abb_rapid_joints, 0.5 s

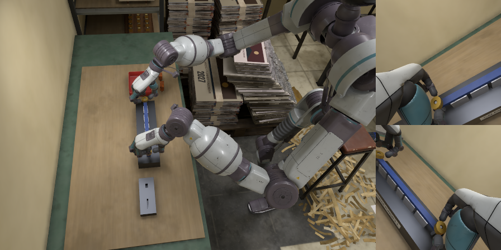R joints 50 28 -31 99 33 -78 15, 762 -140 83, 1 -1 -100, 94 33 0, 19, tips 24 30 134, 25 85 135, 9 54 87. L joints 49 24 -30 100 19 -85 33, 769 150 83, 0 -1 -100, -100 -3 0, 20, tips 25 -30 133, 25 -86 135, 9 -54 87. Torso joints 532. Camera 774 794 1126, -14 -59 -80, -99 16 6
T_ROB_R: MoveAbsJ [50.2,27.6,-31.4,99.4,32.7,-78.3,14.8], vmax, fine, tool0;
T_ROB_R: g_MoveTo 19.2;
T_ROB_R: Set_thumb [23.7,29.7,133.6];
T_ROB_R: Set_index [25.3,85.2,134.8];
T_ROB_R: Set_middle [8.9,53.6,87.1];
T_ROB_L: MoveAbsJ [48.8,23.8,-29.7,100.3,18.6,-85.3,33.0], vmax, fine, tool0;
T_ROB_L: g_MoveTo 19.7;
T_ROB_L: Set_thumb [24.6,-29.9,132.9];
T_ROB_L: Set_index [25.2,-86.0,135.3];
T_ROB_L: Set_middle [8.9,-53.8,87.1];
Set_torso [531.6];

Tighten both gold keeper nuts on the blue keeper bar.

T_ROB_R: MoveAbsJ [56.0,30.5,-33.7,89.5,62.2,-74.7,-25.6], vmax, fine, tool0;
T_ROB_R: g_MoveTo 10.7;
T_ROB_R: Set_thumb [24.3,34.9,133.2];
T_ROB_R: Set_index [26.1,79.5,134.8];
T_ROB_R: Set_middle [8.9,54.7,92.5];
T_ROB_L: MoveAbsJ [49.8,15.0,-30.3,97.4,-4.3,-104.0,60.8], vmax, fine, tool0;
T_ROB_L: g_MoveTo 9.3;
T_ROB_L: Set_thumb [24.4,-38.2,131.6];
T_ROB_L: Set_index [26.4,-75.7,133.4];
T_ROB_L: Set_middle [8.9,-54.0,91.0];
